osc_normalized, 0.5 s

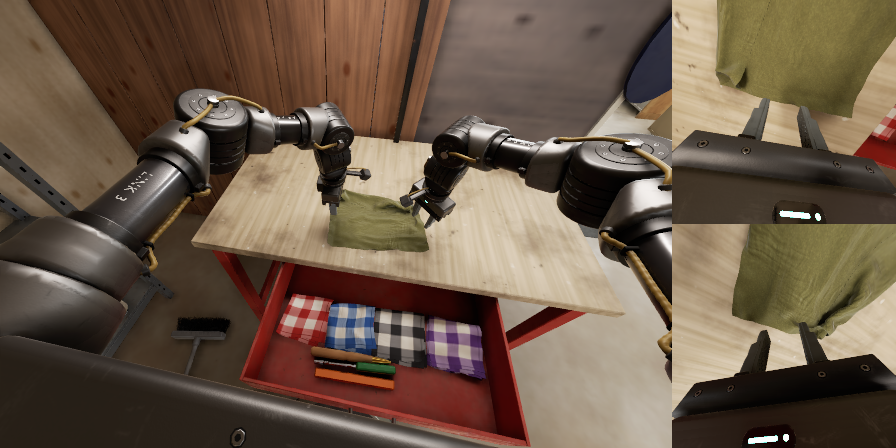R 656 -144 887, 16 0 -99, 69 71 11, 41. L 660 118 889, 17 0 -99, -99 -1 -17, 40. Base. Camera 125 14 1456, 63 12 -77, 18 -98 0

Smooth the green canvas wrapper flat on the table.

[-0.157, -0.035, -0.093, 0.057, 0.120, -0.504, 0.26, -0.253, -0.054, -0.096, 0.005, 0.124, 0.001, 0.27, 0.000, 0.000, 0.000]
